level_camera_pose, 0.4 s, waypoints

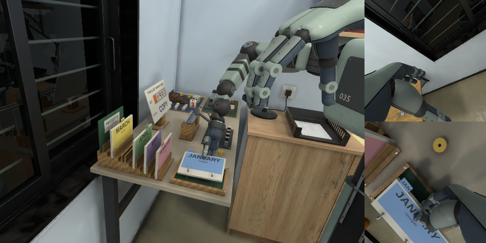R 115 438 699, -28 33 -90, 3 94 33, 1, tips 13 32 104, 17 46 106, 4 46 104, -11 45 102. L 132 70 254, 0 100 0, 99 0 15, 81, tips 13 10 103, 18 -89 104, 3 -89 105, -11 -90 102. Base. Camera 1315, 3 40 92, 100 -8 0
R529610425472533410503594533001t500500500i500500500m500500500r500500500 L533518314500600500599500515081t500500500i500500500m500500500r500500500 B500500500

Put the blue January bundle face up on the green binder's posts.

R529613425473546416507588546000t503531483i498478489m500492496r501497499 L533518313
